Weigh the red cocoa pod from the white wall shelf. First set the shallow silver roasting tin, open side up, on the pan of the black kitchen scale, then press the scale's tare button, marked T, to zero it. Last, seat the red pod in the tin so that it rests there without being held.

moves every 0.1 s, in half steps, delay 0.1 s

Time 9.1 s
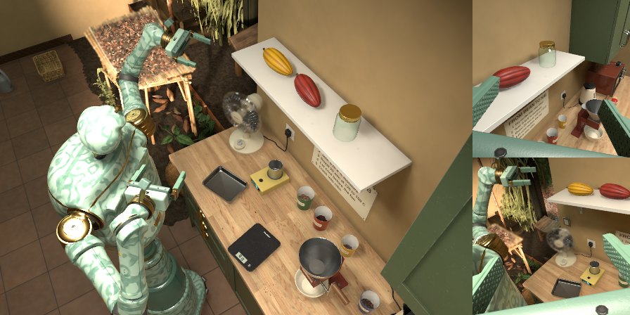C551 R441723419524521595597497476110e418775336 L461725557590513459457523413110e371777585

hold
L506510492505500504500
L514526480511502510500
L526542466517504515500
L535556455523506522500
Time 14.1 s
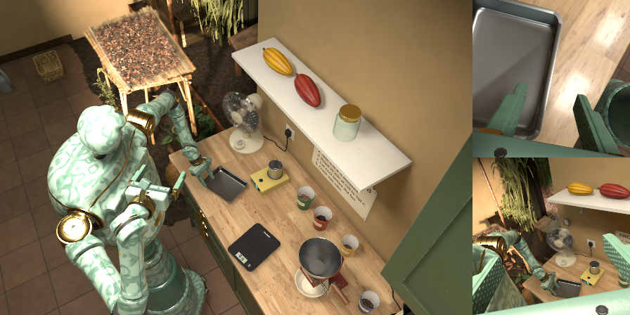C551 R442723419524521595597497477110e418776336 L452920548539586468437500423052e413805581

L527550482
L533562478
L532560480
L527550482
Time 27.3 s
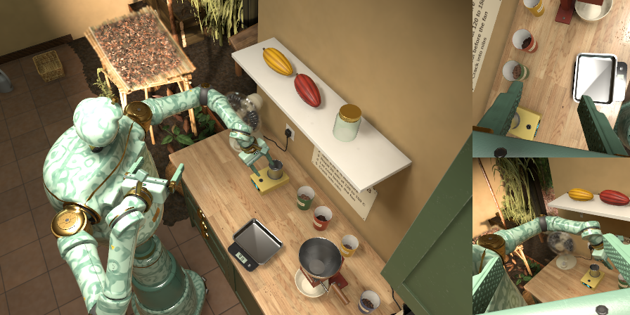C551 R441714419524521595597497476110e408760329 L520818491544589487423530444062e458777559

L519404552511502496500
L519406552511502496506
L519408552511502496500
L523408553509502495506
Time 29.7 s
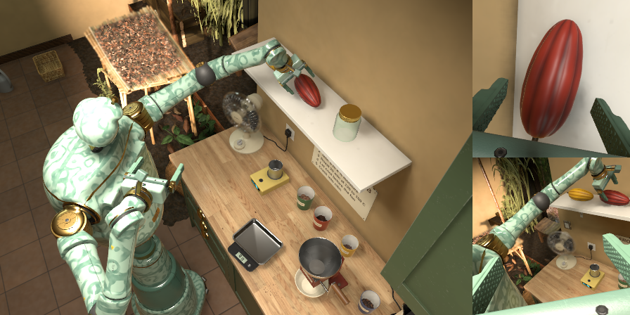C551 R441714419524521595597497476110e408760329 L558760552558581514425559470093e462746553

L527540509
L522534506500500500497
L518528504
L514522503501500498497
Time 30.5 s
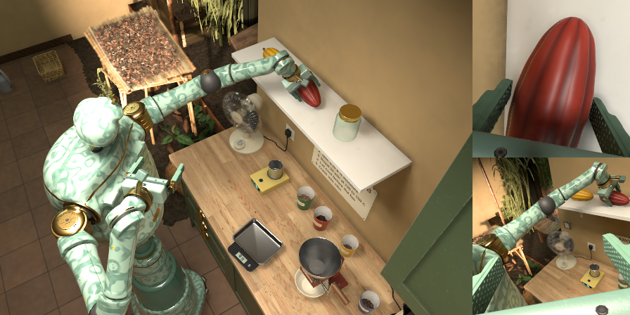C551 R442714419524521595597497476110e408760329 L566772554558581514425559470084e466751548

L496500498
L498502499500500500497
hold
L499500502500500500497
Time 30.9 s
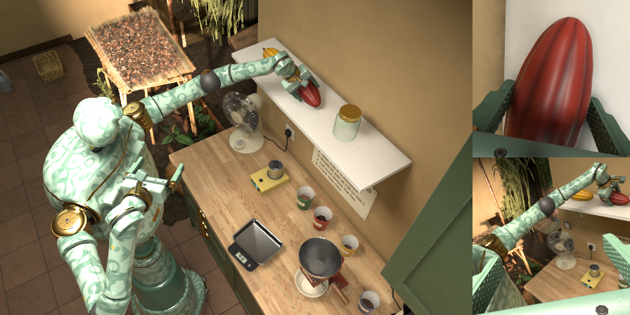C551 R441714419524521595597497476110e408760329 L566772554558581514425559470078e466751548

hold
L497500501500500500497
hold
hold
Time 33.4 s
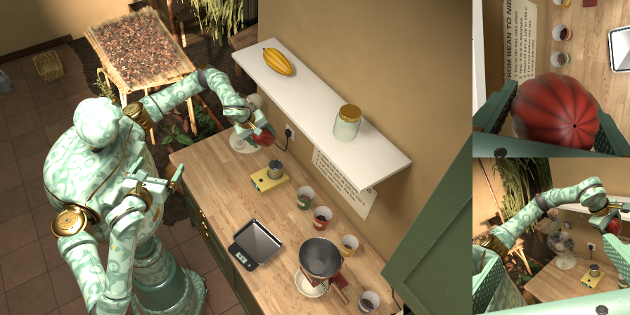C551 R441714419524521595597497476110e408760329 L518776490549587509418549471073e463746550

L480598459
L484602465498500504500e514542485
L485602471e511540486
L488602474499502502500e511548486
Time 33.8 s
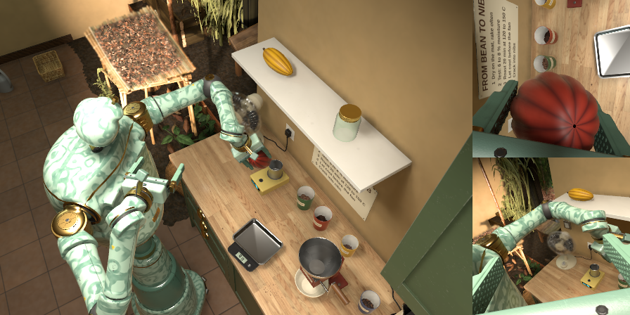C551 R442714419524521595597497476110e408760329 L514796483547588508417547471073e467756547

L492604480499502502500e509542482
L494604484499502502500e507538481
L496606485e506538483
L498604486499500502500e506542478
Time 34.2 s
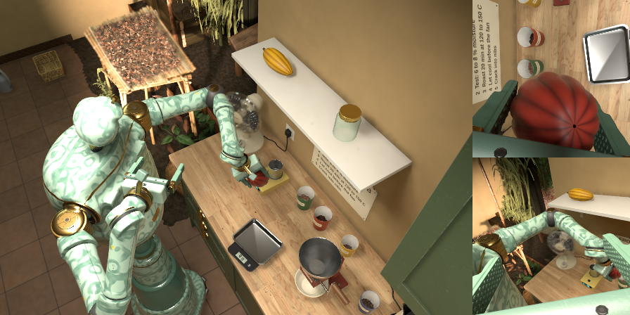C551 R442714419524521595597497476110e408760328 L513819478546589507416546471073e469765543

L497606488501500503500e505546476
L499604488501502503500e504542473
L500606487499502502500e503542470
L500604487e500550469
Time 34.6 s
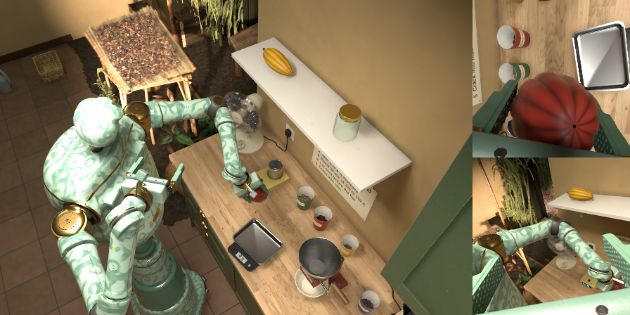C551 R442714419524521595597497476110e408760329 L513847474544590506414543472073e470775538

L499604488499500502500e499552462
L499604488e498546459
L499604488e494550457
L499604488500502500500e488558456
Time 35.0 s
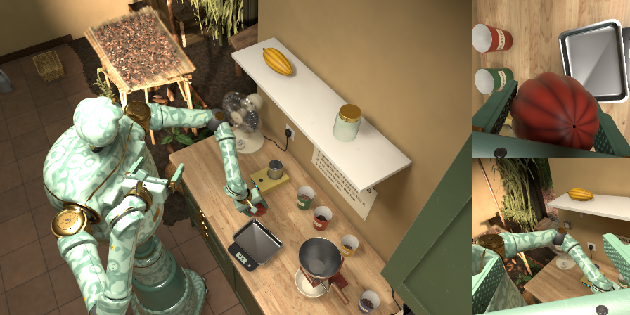C551 R442714419524521595597497476110e408760329 L513871471542590505414542471073e470786530

L499602488499502502500e487554449
L501588489e486544451
L502562492
L500534496
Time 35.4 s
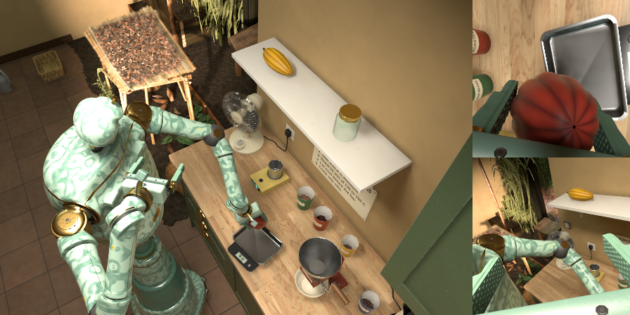C551 R442714419524521595597497476110e408760329 L513892469541591504413541472073e467798520

L500512500
hold
hold
L500494500502500501500
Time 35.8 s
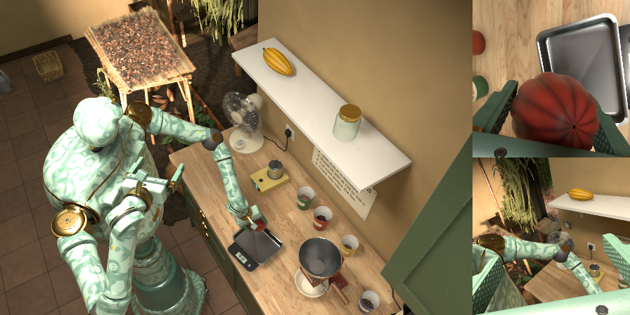C551 R442714419524521595597497476110e408760329 L513896468542591504413541472073e465802517

hold
hold
R497504501 L498502499
R497516501e498516499 L497514501e498520504
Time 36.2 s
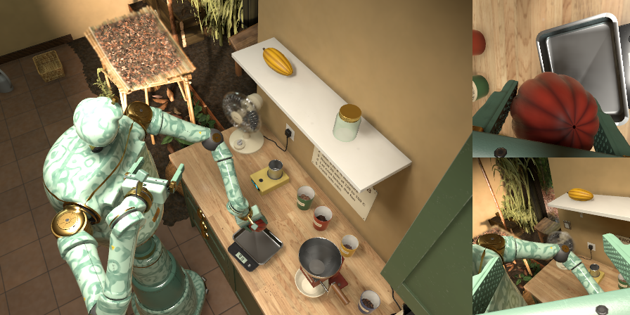C551 R442715419524521595597497476110e408760328 L514896468541591505413541472073e465801516

R497532501e498532499 L497530501e498540508
R497544501e498544499 L499544502e496552507
R498550499e496548498 L500550500e495554502
R498552499e496550498 L498550499e494554499
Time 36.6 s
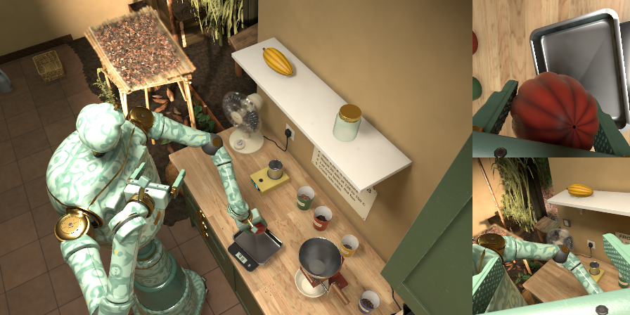C551 R442723419524521595597497476110e408766328 L514904469541591505413541472072e465809517

R497546501e498546499 L498542499e496548500
R497538501e500538500 L498534499e498540504
R497532501e502534501 L499530502e501538507
R497522501e504526502 L499520502e504532511
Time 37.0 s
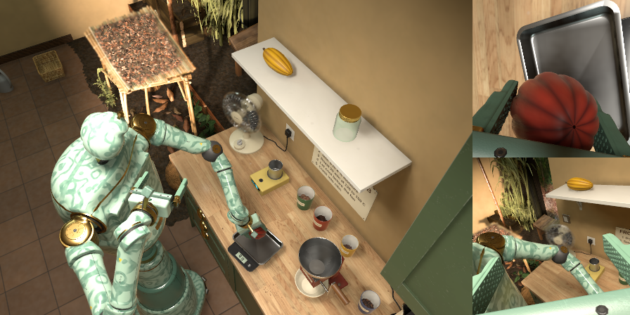C551 R442733419524521595597497476110e407777328 L514914468541591505413541472073e464820517

hold
hold
hold
hold
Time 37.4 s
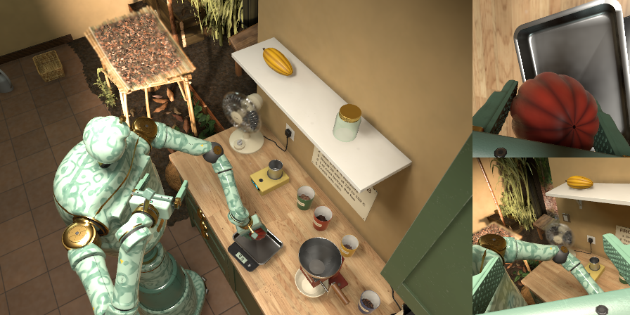C551 R442734419524521595597497476110e408780328 L514916468541591505413541472073e464824518

L498498499
L498498490
L495498469e507492468
L495498442498502499500e511484441
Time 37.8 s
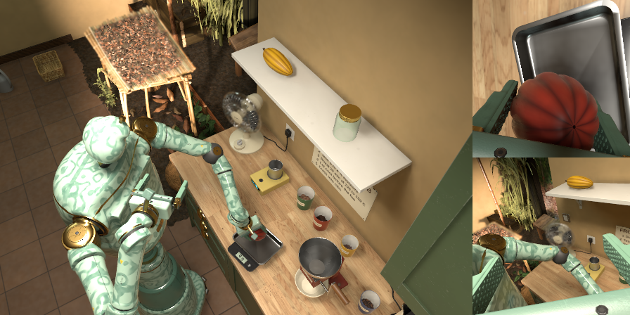C551 R442735419524521595597497476110e408780328 L514916467541591505413541472073e464824517

L495494415499504497500e508482415
L493496410501504498500e496492411
L492502429500504500500e487506431
L492506461e486510460
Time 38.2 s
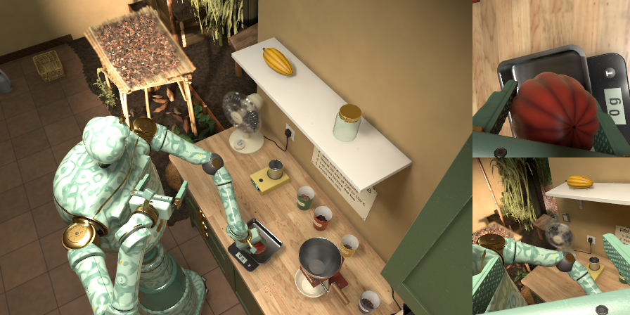C551 R442735419524521595597497476110e408780328 L513916450542591503413541474073e465822501

L494506499e495504496
L493504523
L493502532
L492502530
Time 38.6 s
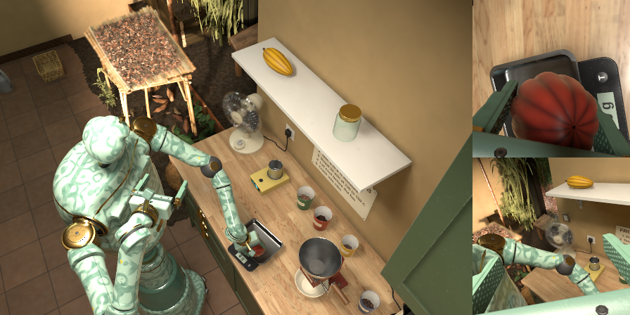C551 R441735419524521595597497476110e408780328 L512918449541591503412541474072e463824498

L495504529
L495506529
L495508529
L498510528
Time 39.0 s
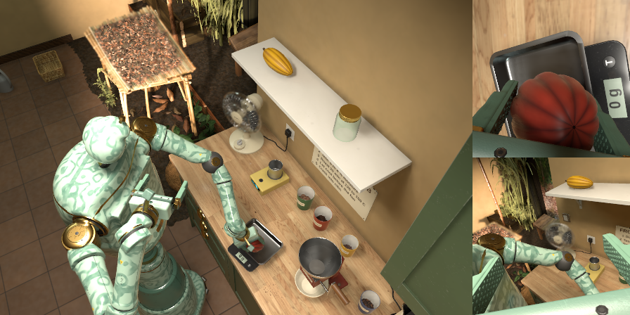C551 R441735419524521595597497476110e407780328 L510920456542591502412541474073e464823504

L498514526
L498516526
L499516524
L502518523
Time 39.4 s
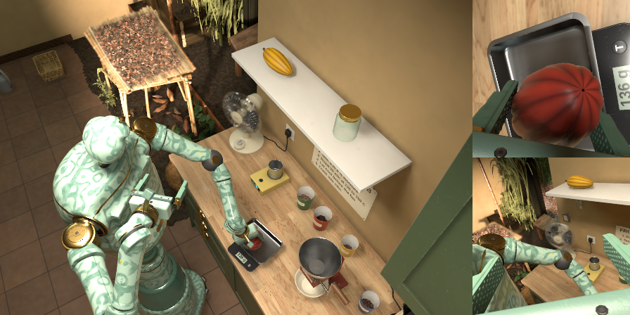C551 R442735419524521595597497476110e407780328 L510923461542591502412541474072e464825508

L503518521
L504520520
L506520519
L508520515
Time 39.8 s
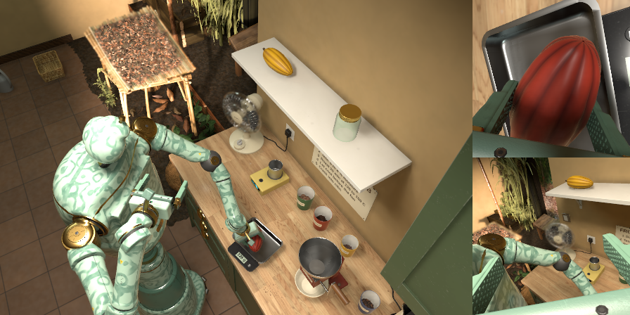C551 R441735419524521595597497476110e407780328 L511928466542591503412541474072e462827509

L509520513
L510516512498500499524
L505508507
hold
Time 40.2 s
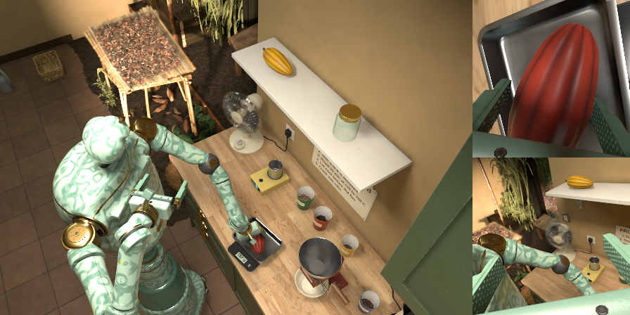C551 R441735419524521595597497476110e407780328 L513932468542591502412541474086e460830508

L498500499
hold
hold
hold
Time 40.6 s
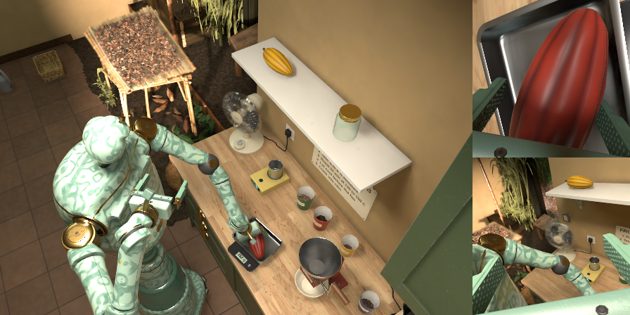C551 R441735419524521595597497476110e407780328 L513932469542591502412541474096e459831508

hold
hold
L492480498
L482460500
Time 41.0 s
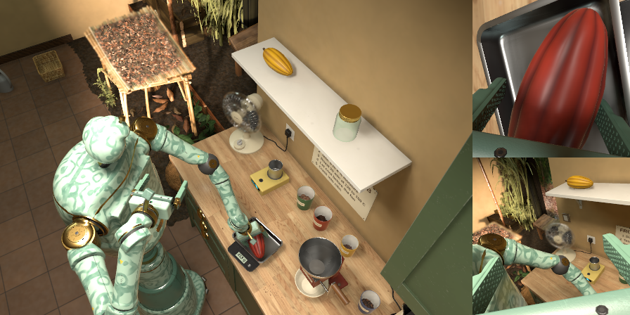C551 R441735419524521595597497476110e407780328 L513932469542591502412541474096e459831508

L472442502
L467432504
L461426508
L455424509502500501500
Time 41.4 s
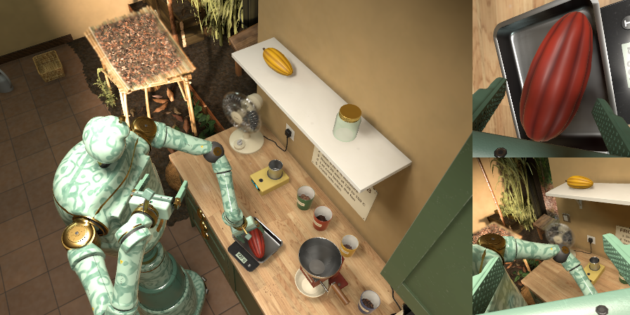C551 R441735419524521595597497476110e407780328 L507919469542591502413541474096e465823517

L453424510
L454430513e516448535
L463444511
L475462510
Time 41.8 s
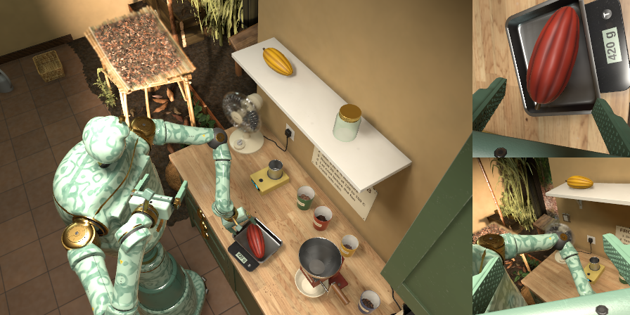C551 R441735419524521595597497476110e407780328 L497903471542591502413541474096e469811527

L487482505
hold
hold
hold
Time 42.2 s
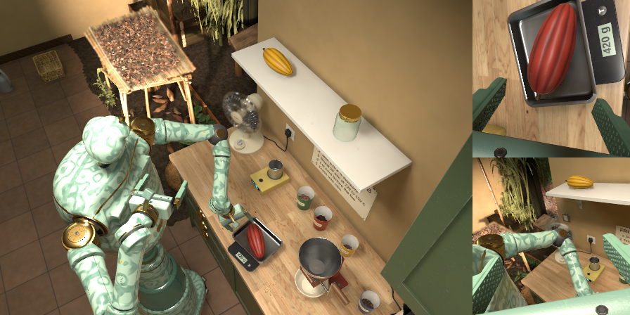C551 R441735419524521595597497476110e408780328 L495899472542591502412541474096e470808529

hold
hold
hold
L500498500
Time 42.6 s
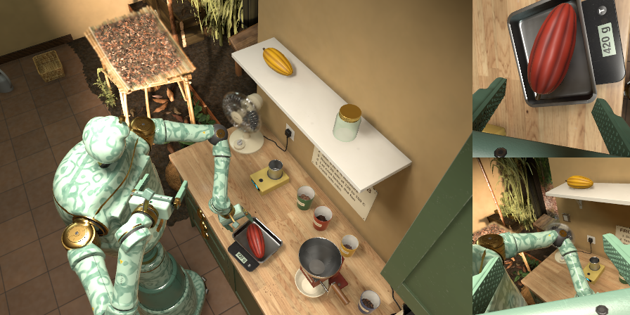C551 R441735419524521595597497476110e408780328 L495899472542591502412541474096e470808529

hold
hold
hold
hold
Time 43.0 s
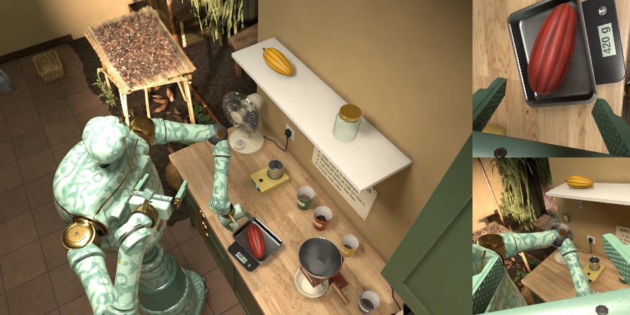C551 R441735419524521595597497476110e408780328 L495899472542591502412541474096e470808529

done
